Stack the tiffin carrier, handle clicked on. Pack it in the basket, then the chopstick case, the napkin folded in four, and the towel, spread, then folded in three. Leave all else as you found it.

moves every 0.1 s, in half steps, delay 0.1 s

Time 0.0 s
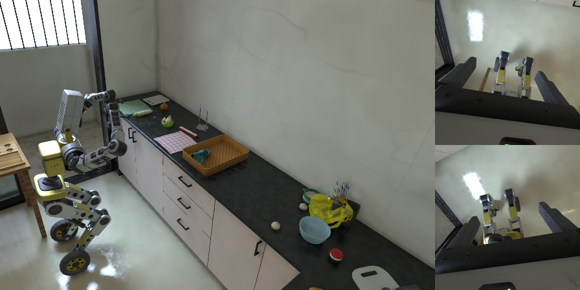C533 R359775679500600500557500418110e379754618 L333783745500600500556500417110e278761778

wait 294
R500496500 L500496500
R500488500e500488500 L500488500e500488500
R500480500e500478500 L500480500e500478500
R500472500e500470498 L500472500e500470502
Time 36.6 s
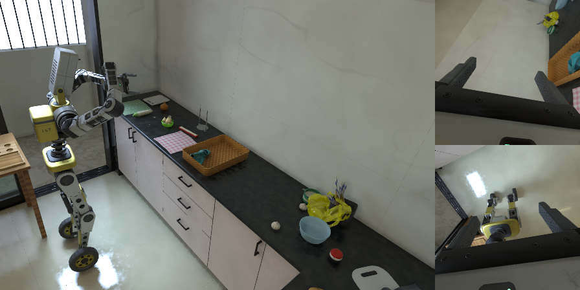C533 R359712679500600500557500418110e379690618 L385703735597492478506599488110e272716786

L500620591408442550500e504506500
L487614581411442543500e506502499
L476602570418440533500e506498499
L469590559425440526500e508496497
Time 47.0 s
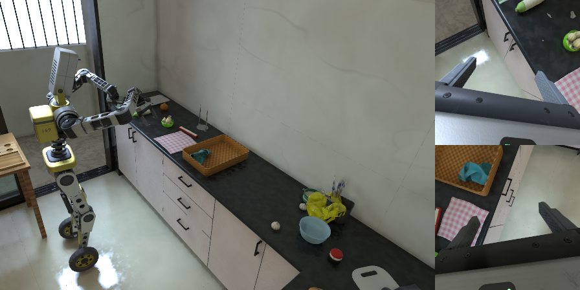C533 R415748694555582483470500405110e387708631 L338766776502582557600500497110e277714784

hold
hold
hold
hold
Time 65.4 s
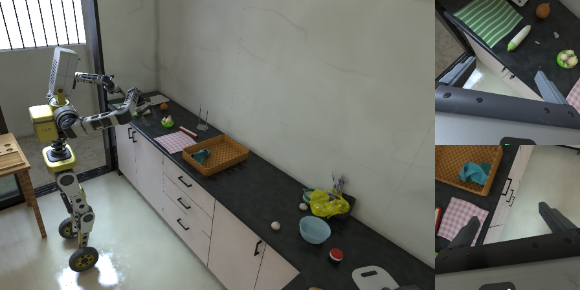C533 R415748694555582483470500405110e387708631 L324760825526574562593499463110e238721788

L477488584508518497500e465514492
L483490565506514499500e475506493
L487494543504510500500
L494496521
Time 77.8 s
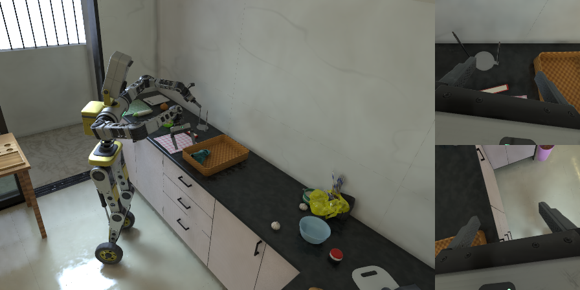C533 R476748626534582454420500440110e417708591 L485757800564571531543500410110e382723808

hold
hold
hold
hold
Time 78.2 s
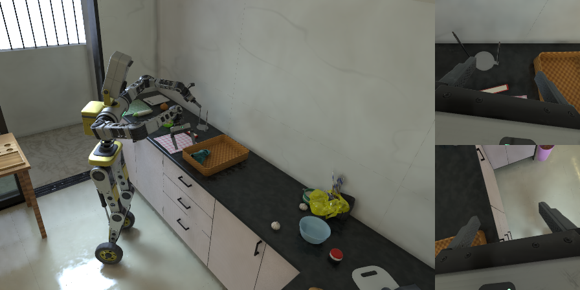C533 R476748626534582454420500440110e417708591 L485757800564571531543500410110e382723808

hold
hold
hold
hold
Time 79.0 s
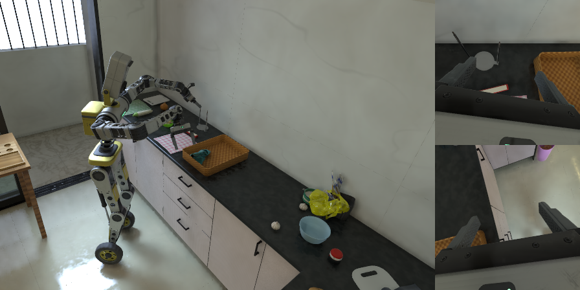C533 R476748626534582454420500440110e417708591 L485757800564571531543500410110e382723808

hold
hold
hold
hold
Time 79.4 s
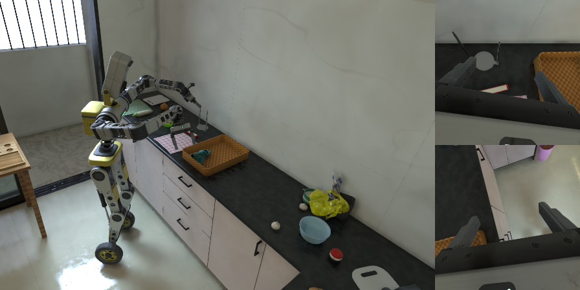C533 R476748626534582454420500440110e417708591 L485757800564571531543500410110e382723808

hold
hold
hold
hold
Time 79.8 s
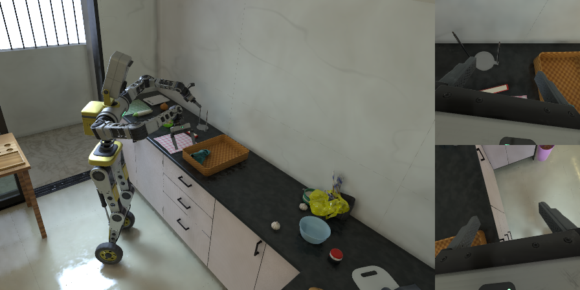C533 R476748626534582454420500440110e417708591 L485757800564571531543500410110e382723808

hold
hold
hold
hold
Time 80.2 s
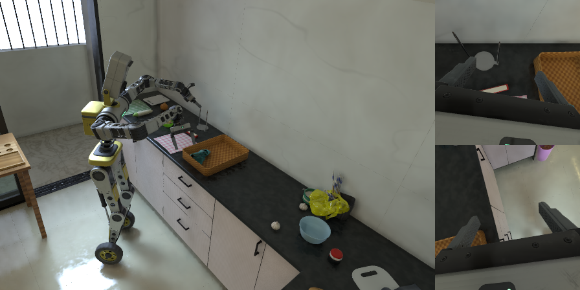C533 R476748626534582454420500440110e417708591 L485757800564571531543500410110e382723808

hold
hold
hold
hold
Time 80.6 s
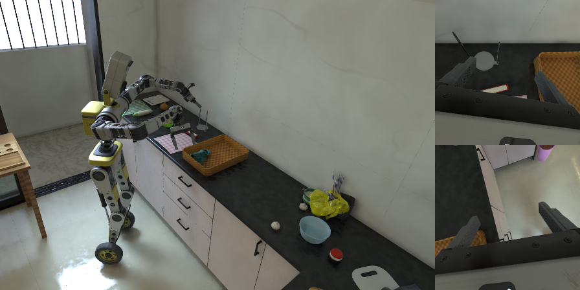C533 R476748626534582454420500440110e417708591 L485757800564571531543500410110e382723808

hold
hold
hold
hold
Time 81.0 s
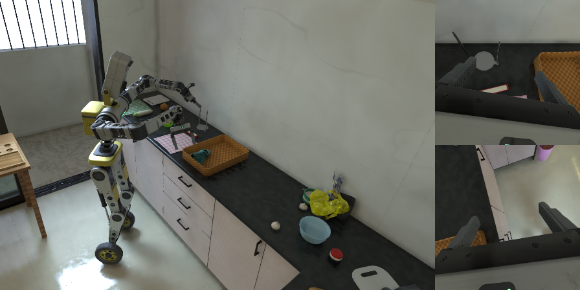C533 R476748626534582454420500440110e417708591 L485757800564571531543500410110e382723808

hold
hold
hold
hold
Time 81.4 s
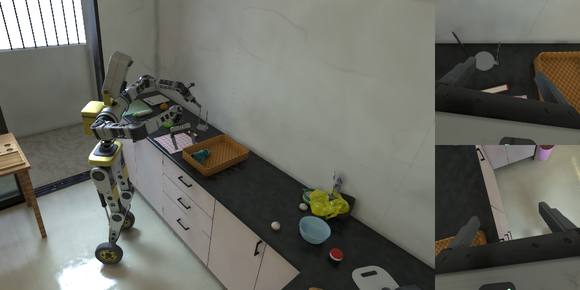C533 R476748626534582454420500440110e417708591 L485757800564571531543500410110e382723808

hold
hold
hold
hold
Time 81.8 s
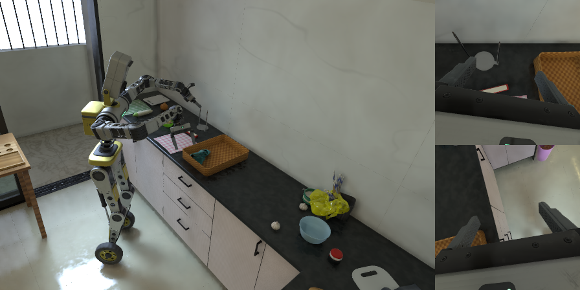C533 R476748626534582454420500440110e417708591 L485757800564571531543500410110e382723808

hold
hold
hold
hold
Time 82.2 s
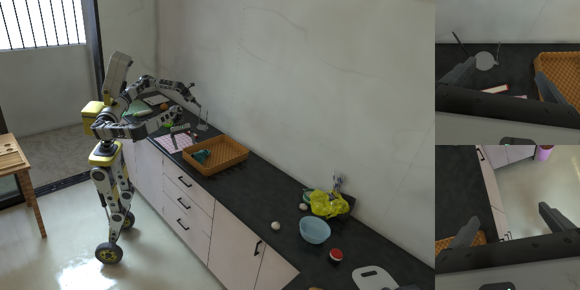C533 R476748626534582454420500440110e417708591 L485757801564571531543500410110e382723808

hold
hold
hold
hold
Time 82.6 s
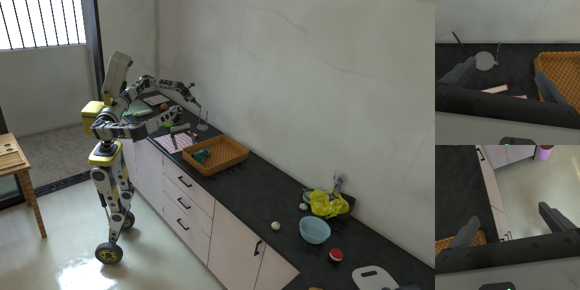C533 R476748626534582454420500440110e417708591 L485757800564571531543500410110e382723808

hold
hold
hold
hold
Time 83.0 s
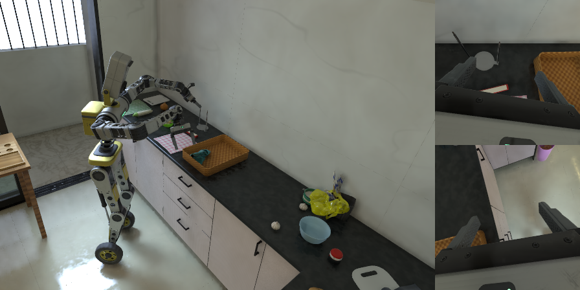C533 R476748626534582454420500440110e417708591 L485757800564571531543500410110e382723808

hold
hold
hold
hold
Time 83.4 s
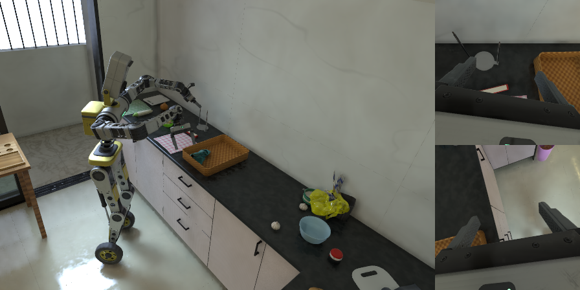C533 R476748626534582454420500440110e417708591 L485757800564571531543500410110e382723808

hold
hold
hold
hold
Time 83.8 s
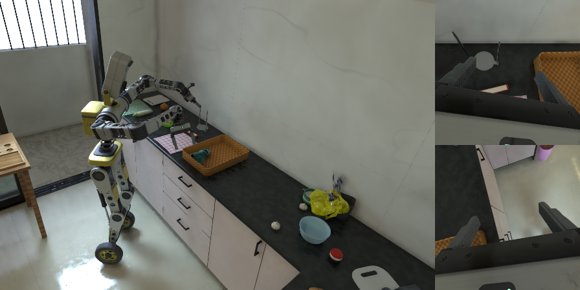C533 R476748626534582454420500440110e417708591 L485757800564571531543500410110e382723808

hold
hold
hold
hold
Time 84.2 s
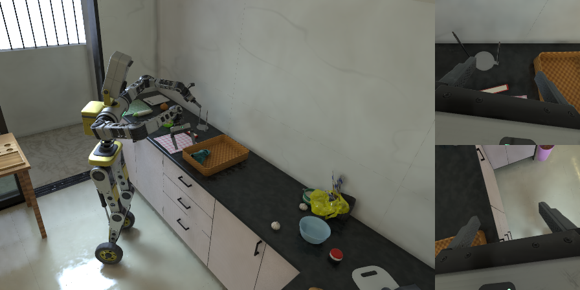C533 R476748626534582454420500440110e417708591 L485757800564571531543500410110e382723808

hold
hold
hold
hold
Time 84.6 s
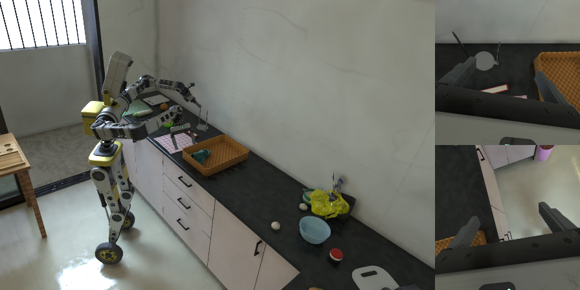C533 R476748626534582454420500440110e417708591 L485757800564571531543500410110e382723808

hold
hold
hold
hold
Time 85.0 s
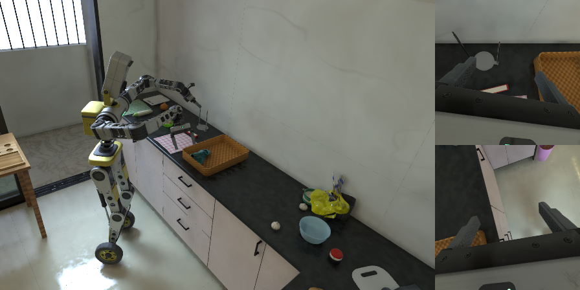C533 R476748626534582454420500440110e417708591 L485757800564571531543500410110e382723808

hold
hold
hold
hold
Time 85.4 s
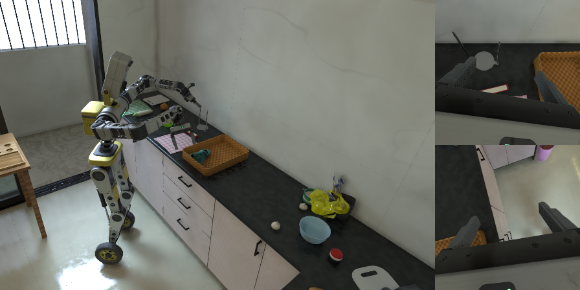C533 R476748626534582454420500440110e417708591 L485757800564571531543500410110e382723808

hold
hold
hold
hold
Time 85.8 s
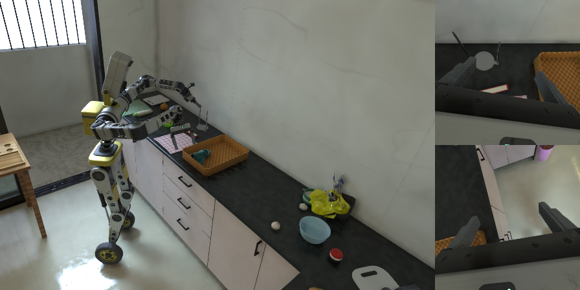C533 R476748626534582454420500440110e417708591 L485757801564571531543500410110e382723808

hold
hold
hold
hold
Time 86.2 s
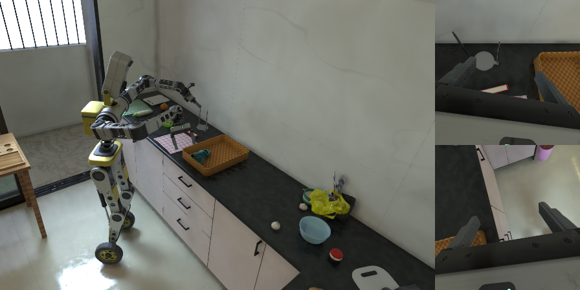C533 R476748626534582454420500440110e417708591 L485757800564571531543500410110e382723808

hold
hold
hold
hold
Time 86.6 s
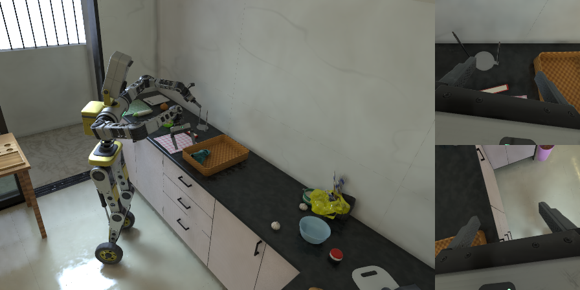C533 R476748626534582454420500440110e417708591 L485757801564571531543500410110e382723808

hold
hold
hold
hold
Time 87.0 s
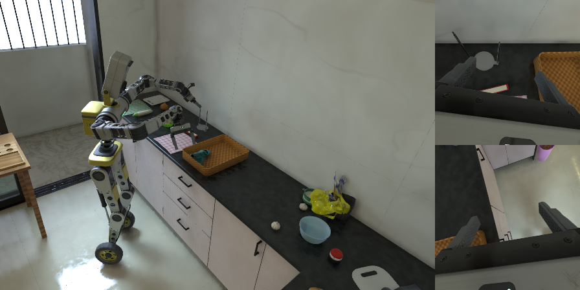C533 R476748626534582454420500440110e417708591 L485757800564571531543500410110e382723808

hold
hold
hold
hold
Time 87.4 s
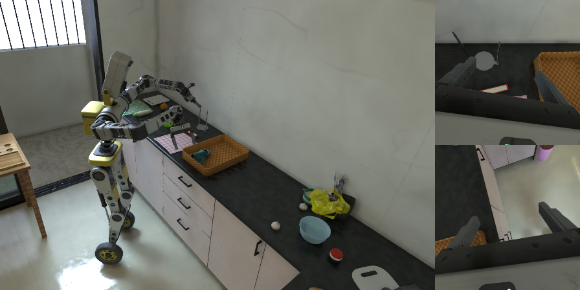C533 R476748626534582454420500440110e417708591 L485757800564571531543500410110e382723808

hold
hold
hold
hold
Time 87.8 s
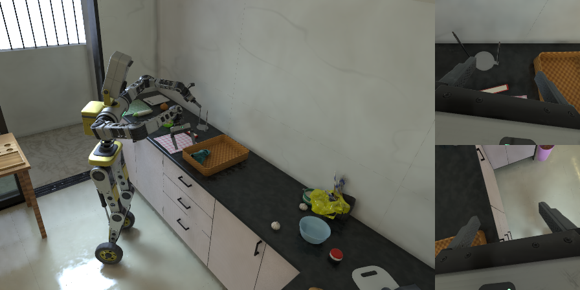C533 R476748626534582454420500440110e417708591 L485757800564571531543500410110e382723808

hold
hold
hold
hold
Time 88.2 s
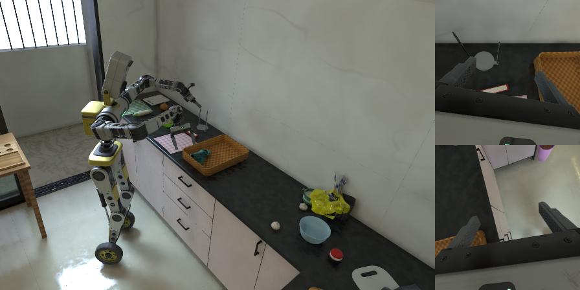C533 R476748626534582454420500440110e417708591 L485757800564571531543500410110e382723808

hold
hold
hold
hold
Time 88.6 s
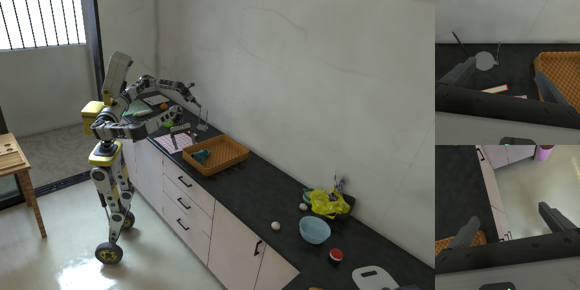C533 R476748626534582454420500440110e417708591 L485757800564571531543500410110e382723808

hold
hold
hold
hold
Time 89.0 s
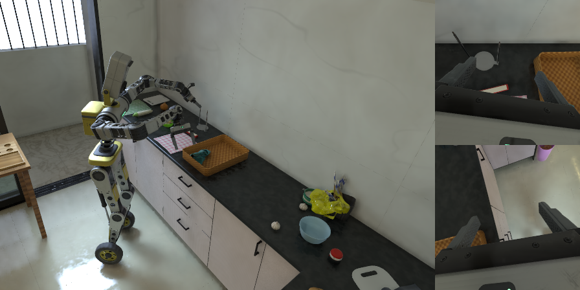C533 R476748626534582454420500440110e417708591 L485757800564571531543500410110e382723808

hold
hold
hold
L513512511500500500460
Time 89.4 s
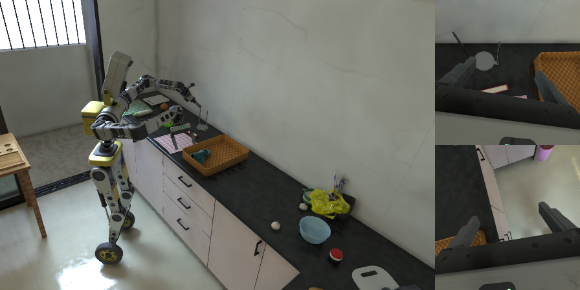C533 R476748626534582454420500440110e417708591 L485757800564571531543500410110e382723808

L527524525
L542538539
L551546548500498500500
L553548548
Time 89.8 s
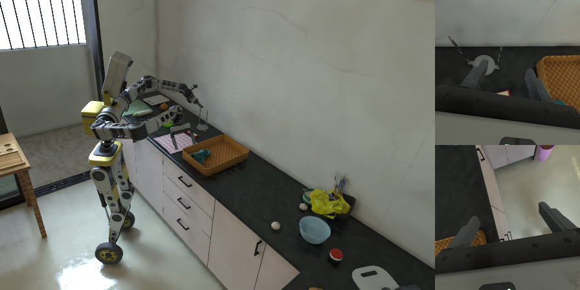C533 R476748626534582454420500440110e417708591 L494765808563571531544500410070e388724806

L551544546
L540534537500498498500
L527524525
L515512514
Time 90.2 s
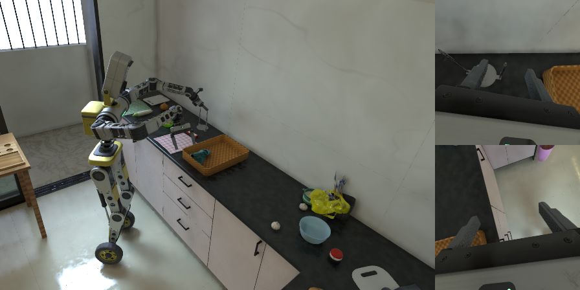C533 R476748626534582454420500440110e417708591 L502772816563571532545500411070e395725803

L506504505500500500500
hold
hold
hold
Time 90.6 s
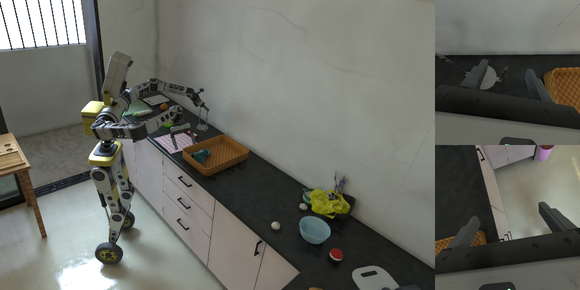C533 R476748626534582454420500440110e417708591 L503773817563571532545500411070e397726802

hold
hold
hold
hold
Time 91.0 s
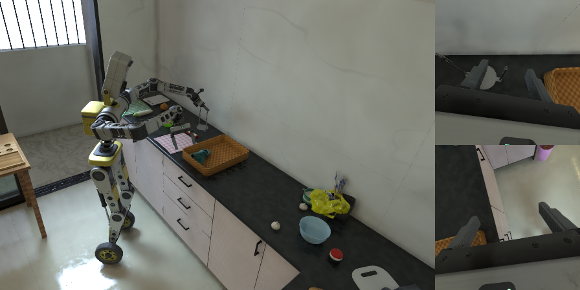C533 R476748626534582454420500440110e417708591 L503773817563571532545500411070e397726802

hold
hold
hold
hold
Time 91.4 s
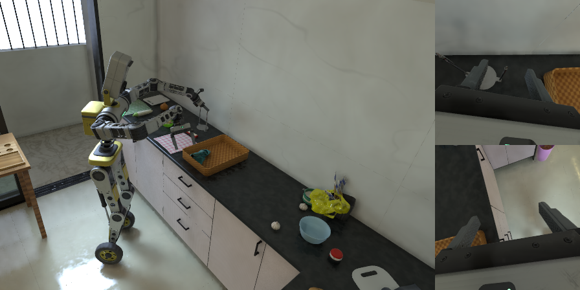C533 R476748626534582454420500440110e417708591 L503773817563571532545500411070e397726802

hold
hold
hold
hold
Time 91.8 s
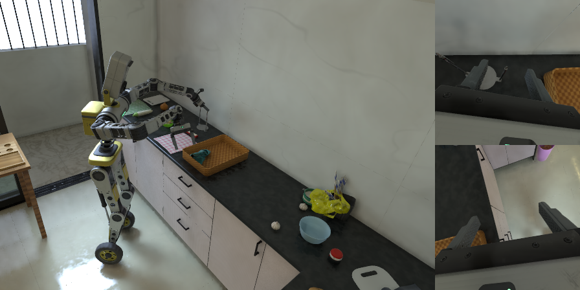C533 R476748626534582454420500440110e417708591 L503773817563571532545500411070e397726802

hold
hold
hold
hold
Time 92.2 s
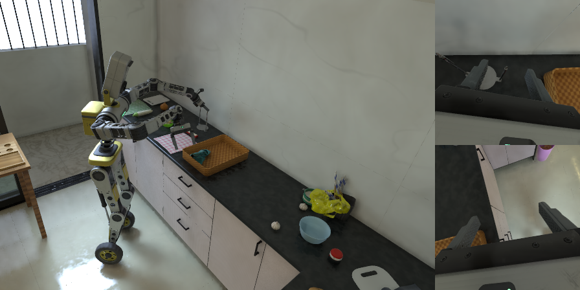C533 R476748626534582454420500440110e417708591 L503773817563571532545500411070e397726802

hold
hold
hold
hold
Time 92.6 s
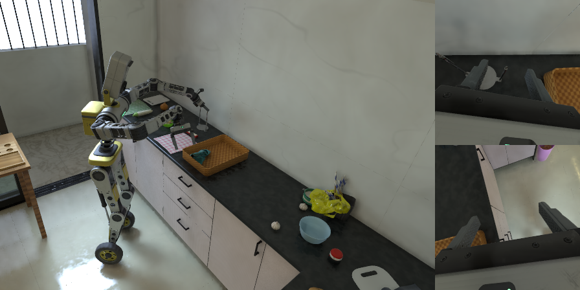C533 R476748626534582454420500440110e417708591 L503773817563571532545500411070e397726802

hold
hold
hold
hold
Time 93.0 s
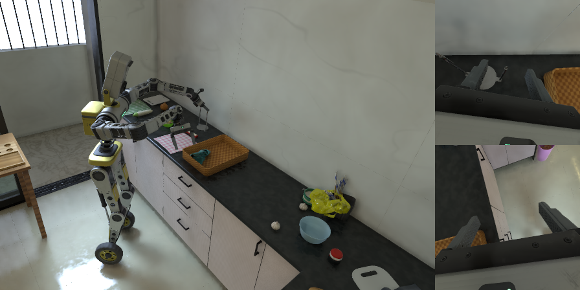C533 R476748626534582454420500440110e417708591 L503773817563571532545500411070e397726802

hold
hold
hold
hold
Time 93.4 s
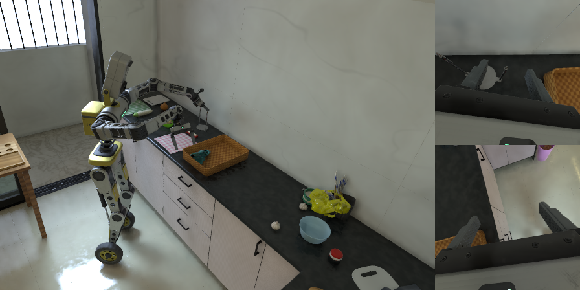C533 R476748626534582454420500440110e417708591 L503773817563571532545500411070e397726802

hold
hold
hold
hold
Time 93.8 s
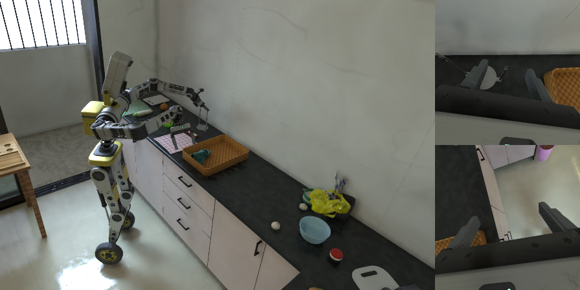C533 R476748626534582454420500440110e417708591 L503773817563571532545500411070e397726802

hold
hold
hold
hold
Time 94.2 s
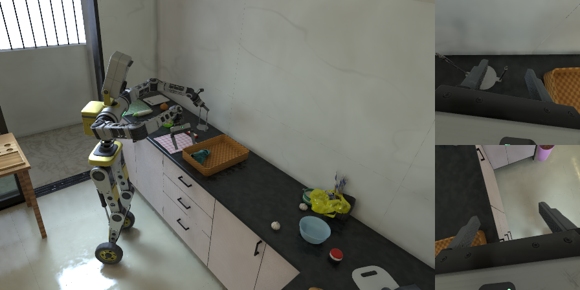C533 R476748626534582454420500440110e417708591 L503773817563571532545500411070e397726802

hold
hold
hold
hold
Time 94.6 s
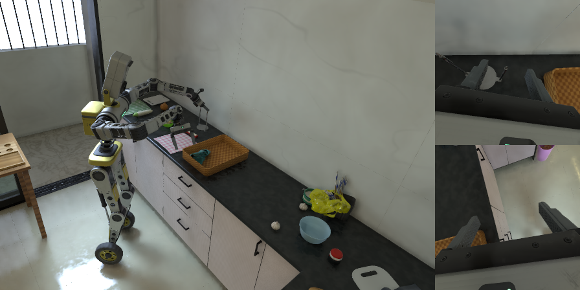C533 R476748626534582454420500440110e417708591 L503773817563571532545500411070e397726802

hold
hold
hold
hold
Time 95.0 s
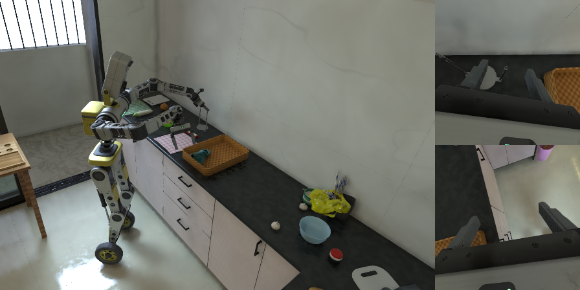C533 R476748626534582454420500440110e417708591 L503773817563571532545500411070e397726802

hold
hold
hold
hold
